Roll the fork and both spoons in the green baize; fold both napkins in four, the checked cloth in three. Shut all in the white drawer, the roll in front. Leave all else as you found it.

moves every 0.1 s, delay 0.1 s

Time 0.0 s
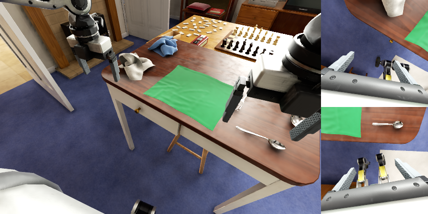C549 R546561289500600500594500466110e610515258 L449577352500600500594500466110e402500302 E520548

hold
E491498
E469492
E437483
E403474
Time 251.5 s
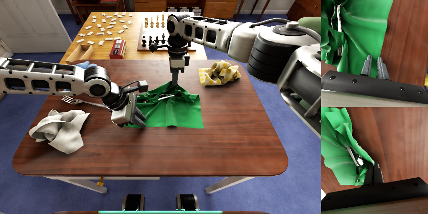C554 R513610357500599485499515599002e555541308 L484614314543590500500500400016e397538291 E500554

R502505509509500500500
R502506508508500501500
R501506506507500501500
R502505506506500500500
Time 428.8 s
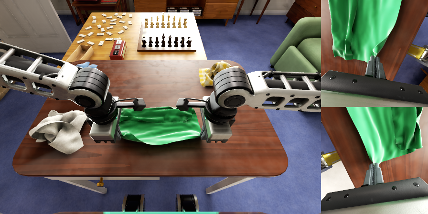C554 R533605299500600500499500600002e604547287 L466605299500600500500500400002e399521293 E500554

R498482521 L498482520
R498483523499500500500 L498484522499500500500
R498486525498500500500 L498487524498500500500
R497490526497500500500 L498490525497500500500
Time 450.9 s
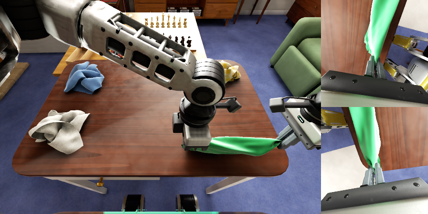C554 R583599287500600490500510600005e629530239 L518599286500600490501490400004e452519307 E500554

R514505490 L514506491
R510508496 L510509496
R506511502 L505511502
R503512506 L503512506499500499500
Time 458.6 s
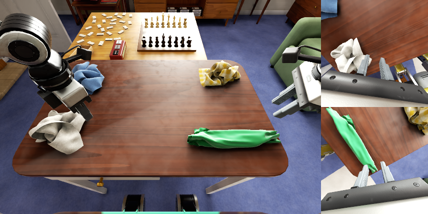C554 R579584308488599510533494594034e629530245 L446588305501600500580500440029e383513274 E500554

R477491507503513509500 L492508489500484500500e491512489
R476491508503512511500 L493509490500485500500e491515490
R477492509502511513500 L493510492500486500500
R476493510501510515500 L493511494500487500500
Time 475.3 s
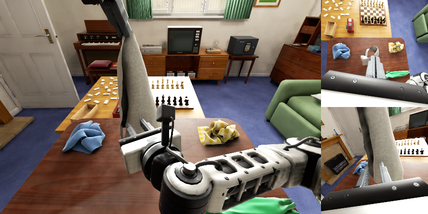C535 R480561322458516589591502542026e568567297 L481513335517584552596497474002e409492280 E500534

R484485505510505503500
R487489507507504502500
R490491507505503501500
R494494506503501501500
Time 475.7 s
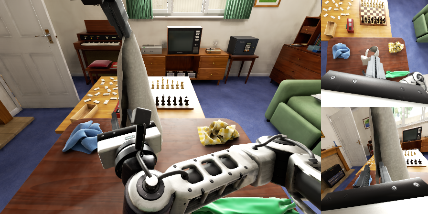C535 R474556324464504593593500536026e560567298 L481513335517584552596496474002e409492280 E500534

R497496504502500501500
R499498502
hold
hold
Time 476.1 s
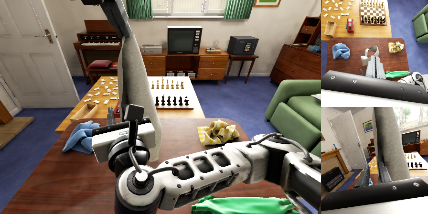C535 R472554326465500594594500535026e559566298 L481513335517584552596496474002e409492280 E500534

hold
hold
hold
hold
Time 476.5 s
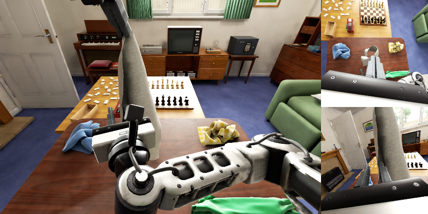C535 R472554326465500594594500535026e559566298 L481513335517584552596496474002e409492280 E500534

hold
hold
hold
hold
R499500502
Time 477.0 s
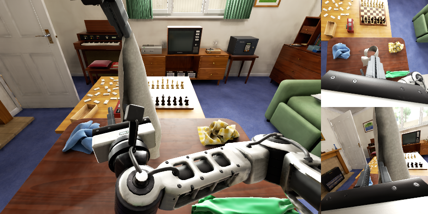C535 R472554326465500594594500535026e559566298 L481513335517584552596496474002e409492280 E500534

R498500505
R497501508
R497501511
R497501512
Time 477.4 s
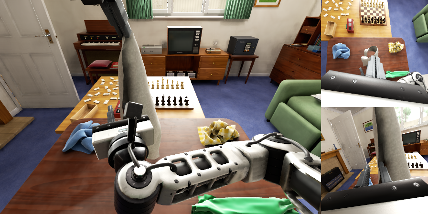C535 R471554328465500594594500535026e559566298 L481513335517584552596496474002e409492280 E500534

R497502512e500496502
R496505510e499497501
R496509507e499501499
R497514503e499505498
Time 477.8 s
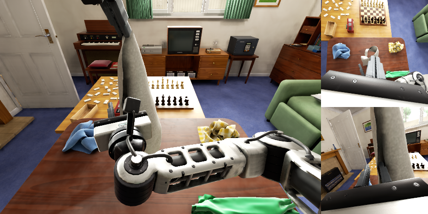C535 R470556333465500594594500535026e559565299 L481513335517584552596496474002e409492280 E500534

R498518500
R498519500
R498519499
R497519499
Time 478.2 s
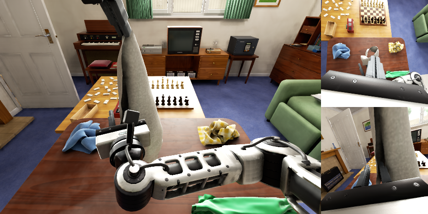C535 R469564334465500594594500535026e558569297 L481513335517584552596496474002e409492280 E500534

R496520499e497507496
R496519499e497505497
R496519498
R496519498
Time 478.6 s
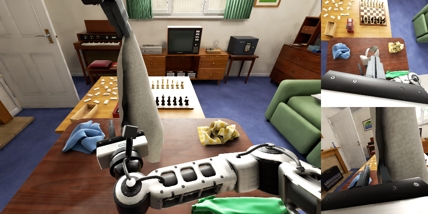C535 R467572333465500594594500535026e557571296 L481513335517584552596496474002e409492280 E500534

R496518498
R497516499
R498516500
R500515500e499503498
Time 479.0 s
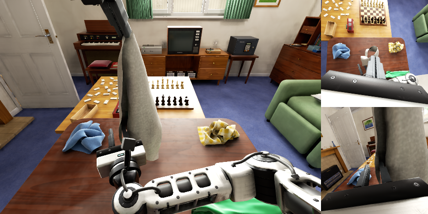C535 R466580333465500594594500535026e556576293 L481513335517584552596496474002e409492280 E500534

R500514499
R500510500
R500508500
R500504500
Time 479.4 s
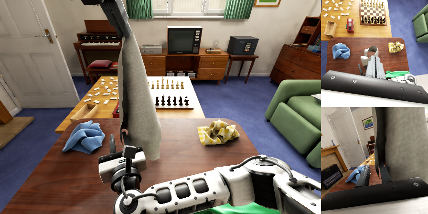C535 R466585332465500594594500535026e556577292 L481513335517584552596496474002e409492280 E500534

hold
hold
hold
hold
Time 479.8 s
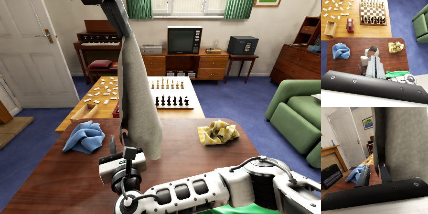C535 R466585332465500594594500535026e556577292 L481513335517584552596496474002e409492280 E500534

hold
hold
hold
hold
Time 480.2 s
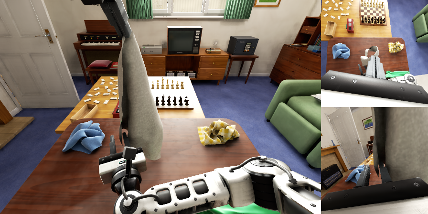C535 R466585332465500594594500535026e556577292 L481513335517584552596496474002e409492280 E500534

hold
hold
hold
hold
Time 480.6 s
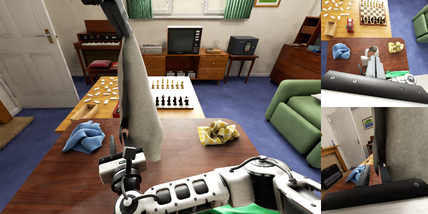C535 R466585332465500594594500535026e556577292 L481513335517584552596496474002e409492280 E500534

hold
hold
R500500500500500500497
hold
R500500500500500500497
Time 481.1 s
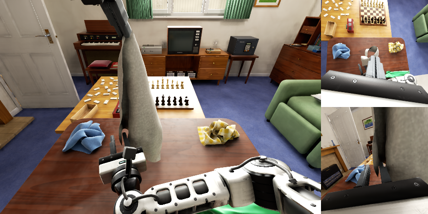C535 R466585332465500594594500535023e556577292 L481513335517584552596496474002e409492280 E500534

hold
R500500500500500500497
hold
R500500500500500500497
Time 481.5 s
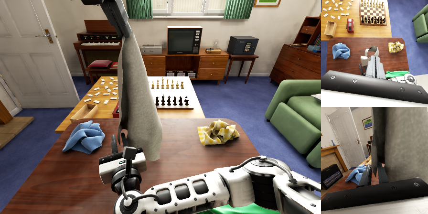C535 R466585332465500594594500535017e556577292 L481513335517584552596496474002e409492280 E500534

hold
R500500500500500500497
hold
R500500500500500500497
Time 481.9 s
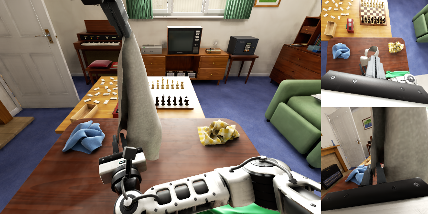C535 R466585332465500594594500535011e556577292 L481513335517584552596496474002e409492280 E500534

hold
R500500500500500500497
hold
hold
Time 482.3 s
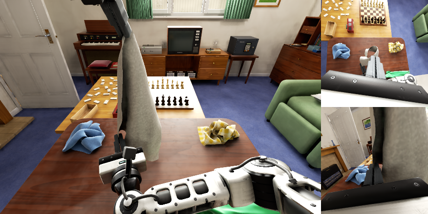C535 R466585332465500594594500535002e556577292 L481513335517584552596496474002e409492280 E500534

hold
hold
hold
R503499498499500499500 L499500500500499499500
R507499496499499497500 L498500501499498498500
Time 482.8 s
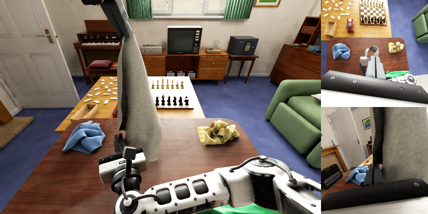C535 R466585332465500594594500535002e556577292 L481513335517584552596496474002e409492280 E500534

R512497493498498496500 L497499502498496498500
R517496490497497494500 L496499503498494497500e500497498
R523494488496497491500 L495499505498493496500e499498497
R528494486496496489500e530484505 L493500506497491495500
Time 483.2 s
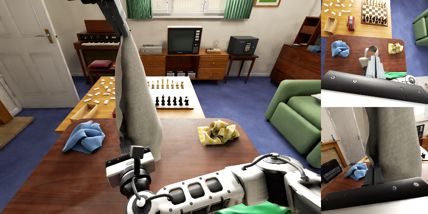C534 R473584328462508592592492539002e565575293 L479513336517584551598491482002e408491279 E500534

R530492488495495488500e534480504 L492501506496489494500
R531490492494494488500e537476502 L492501506496489493500
R532489497494494487500e538471501 L491501506496489493500
R532488502494494486500e538466499 L490502506495488493500
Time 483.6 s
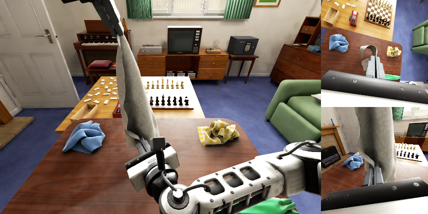C534 R487580324457523587585479548002e581564294 L475513339518586549598481499002e407492279 E500534

R532486506494494486500e538462496 L490502507495487493500
R532485508494494486500e538459492 L490502507496487493500
R532485509494494486500 L490503506496488493500
R532485509493494485500 L490503506495488493500
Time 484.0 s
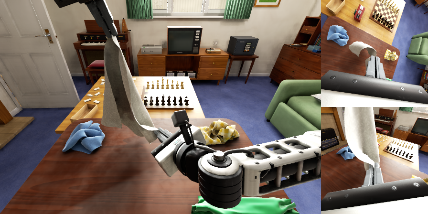C535 R499574327456538581576468556002e593552292 L472514341517587546594472517002e406493279 E500534

R530485510493494485500 L490505507495487493500
R528484512493494485500 L491506507496487493500
R524482514493493485500 L491508507496487493500
R522481516493493485500 L491509508495487493500
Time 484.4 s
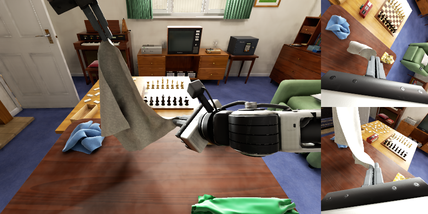C535 R512567331459555573562459566002e605535285 L468516344518588544586464536002e405495279 E500534

R520481518493494485500 L492511508495486492500
R518480518493494485500 L493512508495486492500
R517479518493493484500 L492512508495487492500
R518479519492493484500e491477502 L492512508495487492500
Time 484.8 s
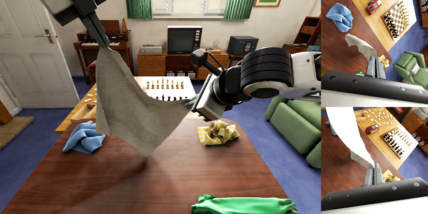C535 R520558339466570563545454576002e608523281 L464521348520589541572458556002e403498280 E500534

R517479519492493484500e488478504 L493513508495486493500
R515480518493493484500e485481507 L494514509495486493500
R513480518493493484500e481483510 L495515510495487492500
R511480519493493484500e478484511 L496517510495487492500
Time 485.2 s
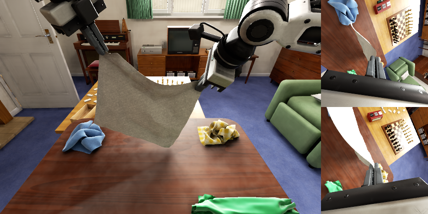C535 R527549347478583551526454585002e602514283 L461527352522590538554456572002e402501281 E500534

R509482519494493485500e475484512 L497519511495487493500
R507483518494493486500 L498518511496487493500
R506485515495494488500 L499515510497489494500
R504488512496496490500 L499512508497491495500
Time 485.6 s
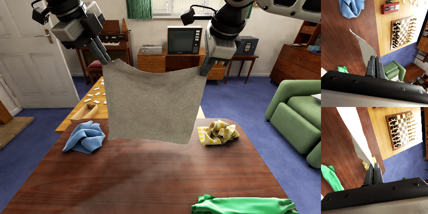C535 R531541356494591540505460592002e589506289 L460535357525590536532457584002e401505283 E500534

R503492508498498493500 L499509505498494496500
R502495505499498495500 L500506503499496498500
hold
R501499501500500499500
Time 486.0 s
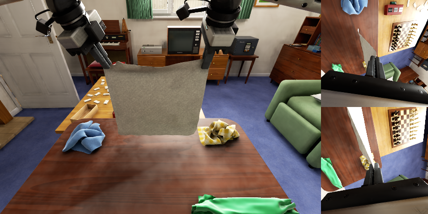C535 R532538358500593538499462593002e585504291 L460538358526590536525458587002e401506284 E500534

hold
L499500500
hold
L500500500
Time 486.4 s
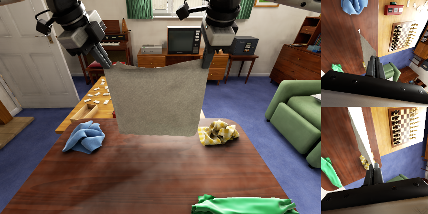C535 R532538359500593538500462593002e585504291 L460538358526590536525458587002e401506284 E500534

Le501497499
hold
hold
hold
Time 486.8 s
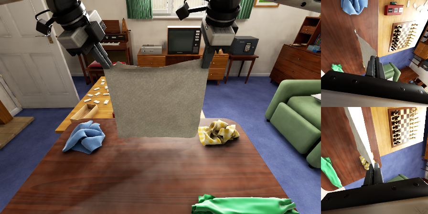C535 R532538359500593538500462593002e585504291 L460538358526590536525458587002e401505284 E500534

hold
R500503500 L500503501500499500500
R500506501 L500506501499498500500
R501512502 L499512502499497500500
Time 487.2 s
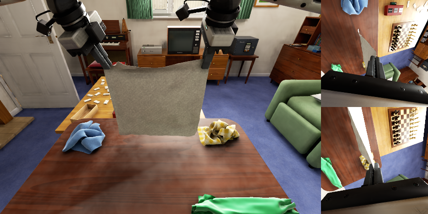C534 R532539359500593538500462593002e585505291 L460539359525590536523458588002e401506284 E500534

R502517502 L498516502499496501500
R502521500499500500500 L498521499498495501500
R501522496 L499523495498495501500
R501523490499500500500 L499523490
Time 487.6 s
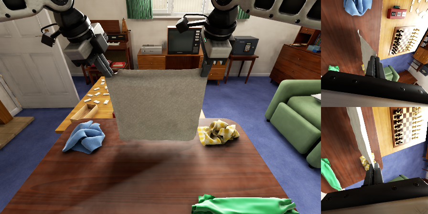C535 R533546359500593537500463593002e586507292 L459547358522591536519460590002e401508285 E500534

R501523484498500500500e511505496 L499523484498498500500e490504494
R500524479 L500523479497499500500e489504492
R500523476497500500500 L500523476497499500500e488506492
R501523474496500500500 L500523475497500500500e488507492
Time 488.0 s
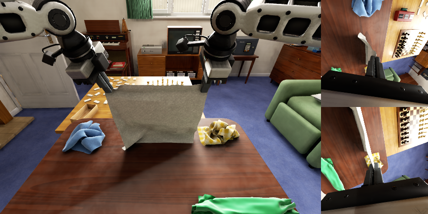C535 R533558350500594534500466594002e592511290 L459558350521592533516463592002e396511281 E500534

R501523473496500500500 L499523473496500500500e489506492
R500523472496500500500 L499523472496500500500e489505491
R500523472495500500500 L500523471496500500500e490506492
R500523471495500500500 L500523471495500500500
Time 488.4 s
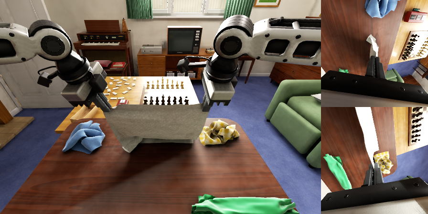C535 R533566340500596530500470596002e596513289 L459567339521593529517468593002e392512279 E500534

R500523471496500500500 L500523471495500500500
R501523471495500500500 L500523471495500500500
R501523471495500500500 L500523471495500500500
R500522472494500500500 L500522472495500500500
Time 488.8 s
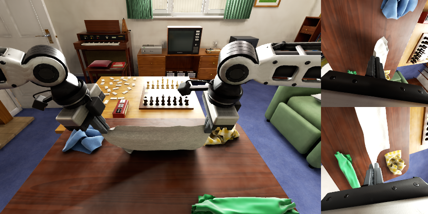C534 R533577327500597523500477597002e600517287 L459577327521595522516474595002e388516276 E500534

R500520473493500499500 L500520473494500500500
R500519474493500499500e502504500 L500519474493500501500
R500519474493500500500e503504499 L500518474492500501500
R500518475492500500500 L500518474492500500500
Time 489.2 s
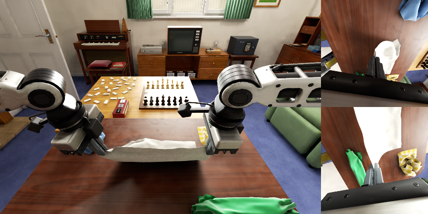C535 R533585315500599514500486599002e601520287 L459585315521597514517483597002e385520274 E500534

R501517475492500500500 L500518475492500500500e497504498
R500515478493500500500 L500515478493500500500e498504499
R500513481494500500500 L500512481494500500500e498504499
R500510486496500500500 L500510486496500500500e498502499
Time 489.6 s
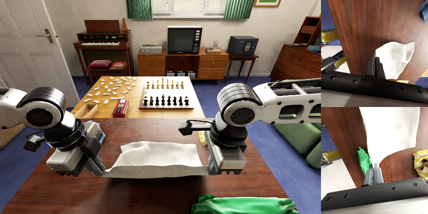C534 R533593304500600502500498600002e602524287 L459593304521598502516494598002e384522273 E500534

R500507491497500500500 L500507491497500500500
hold
R500500499
hold
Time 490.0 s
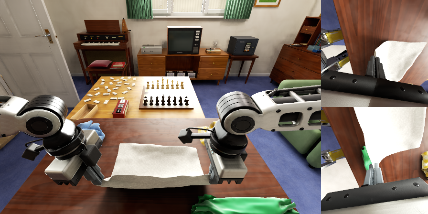C535 R533595302500600500500500600002e602525287 L459595301521598500516497599002e384523273 E500534

hold
hold
E500504
E500519
E500539
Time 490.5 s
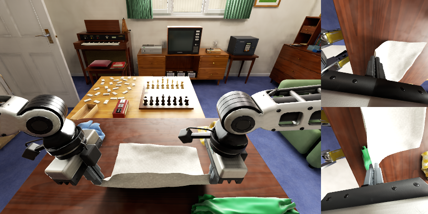C535 R533594302500600500500500600002e602525287 L459595302521598500516497599002e384522273 E500535

E500548
E500538
hold
hold
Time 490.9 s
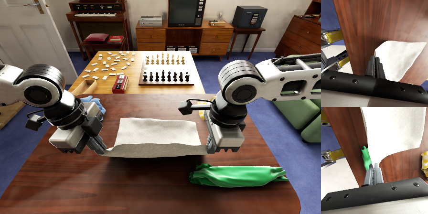C544 R533591303500600500500500600002e602521288 L459591303521598500516497599002e384519274 E500544

hold
hold
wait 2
R500499503 L500499503
R500498507 L500498508
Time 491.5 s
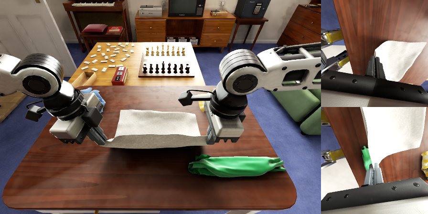C546 R533590304500600500500500600002e602521289 L459590303521598500516497599002e384518275 E500546

R500496514 L499496515
R501494519 L499494521
R501493523 L500493527
R501494525 L500494529
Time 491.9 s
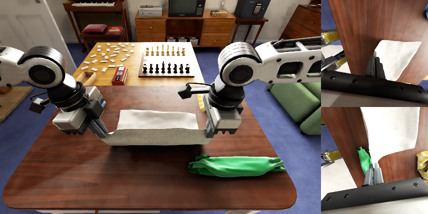C546 R533589309500600500500500600002e601520289 L459589309521598500516497599002e385518277 E500546

R500497526 L499497530
R500501526499500500500 L499501530499500500500
R500505527498500500500e489501508 L500505530498500500500
R500508528498500500500 L500508531498500500500e517501517
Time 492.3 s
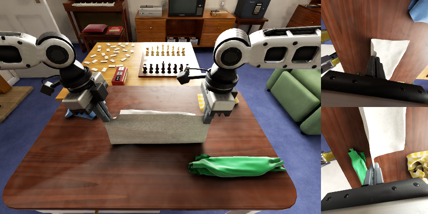C546 R533588322500600498500502600002e597521293 L459588324521598498516498599002e392519284 E500546

R501509527498500500500 L500509530498500500500e516504516
R500511526498500500500 L500510529498500500500e517506516
R500513524498500500500 L499514526498500501500
R500516521498500500500 L499517523499500501500
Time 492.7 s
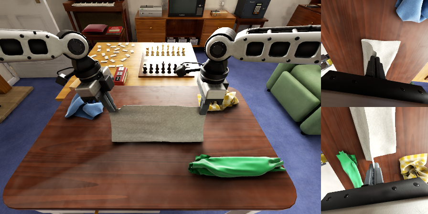C546 R533592333500600495500505600002e591524297 L459592337521598494517502599002e399521291 E500546

R500519518 L500519520499500500500
R500521516499500499500 L500520519499500500500
R500521516 L500521517499500500500
R501520515499500500500 L500520515499500500500
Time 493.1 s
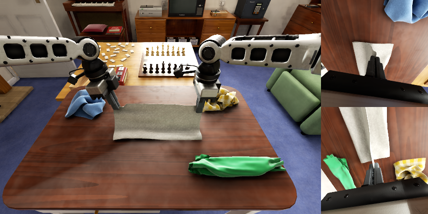C546 R533599340500600492500508600002e587528299 L459599344521597492517504598002e404525295 E500546

R501518512 L500519513
R500517509 L500517511
R500515507 L499515509
R500513506 L499513507
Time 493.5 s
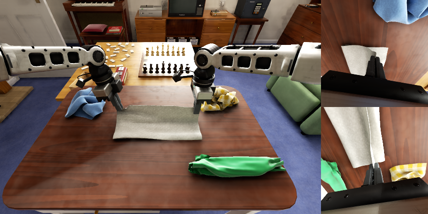C546 R533608346500600491500509600002e582534302 L459608351521597491517505598002e410533298 E500546

R500510504 L500510504
R500506502 L500506503
R500502501
hold
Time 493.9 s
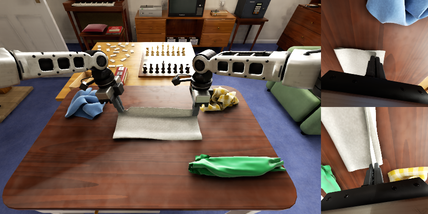C546 R533612347500600491500509600002e580536302 L459612352521597491517505598002e412534299 E500546

hold
R500502500499500500500 L500502501499499501500
R500503500497500500500 L500503501
R500505500496500500500 L500505502498499501500
R499507500495500500500 L500506503497499502500
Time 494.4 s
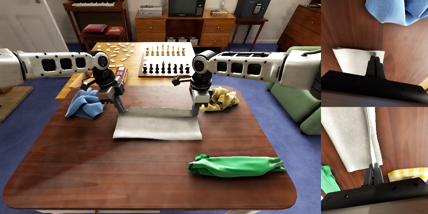C546 R533613348500599489500511599002e579537302 L459613353521597490516506599002e413536300 E500546

R499508501494500500500 L500507503497499502500
R499507501495500500500 L500507503498499502500
R500505500496500500500 L500506502498499501500
R500504500497500500500 L500505501
